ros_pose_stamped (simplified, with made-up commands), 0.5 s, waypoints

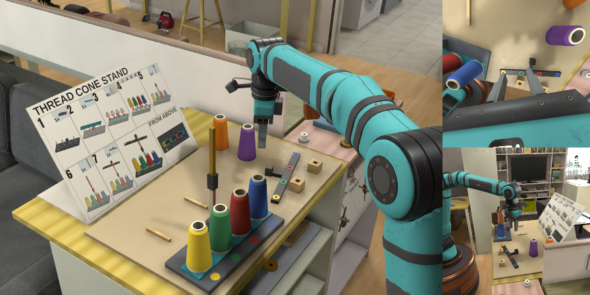R 795 -151 161, 0 1 -100, 82 -57 -1, 41. Camera -101 484 820, 73 -42 -53, -50 -87 0
pose: {position: {x: 0.7946, y: -0.1509, z: 0.1610}, orientation: {x: -0.887, y: -0.461, z: -0.003, w: 0.004}}
gripper: {position: 0.0410}

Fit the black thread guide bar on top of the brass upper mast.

pose: {position: {x: 0.8236, y: -0.2017, z: 0.0619}, orientation: {x: -0.941, y: -0.337, z: 0.000, w: 0.001}}
